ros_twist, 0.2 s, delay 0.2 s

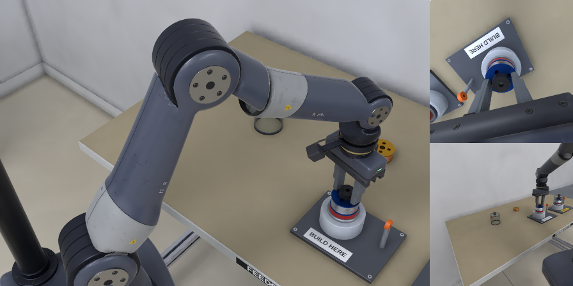R 546 -21 111, 1 0 -100, -16 99 0, 36. Base. Camera 49 -527 891, 29 66 -69, 90 -43 -4

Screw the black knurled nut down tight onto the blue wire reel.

twist: {linear: {x: 0.000, y: 0.000, z: 0.000}, angular: {x: 0.00, y: 0.00, z: 1.96}}
gripper: {position: 0.036}
cmd_vel: {linear: {x: 0.000, y: 0.000}, angular: {z: 0.00}}
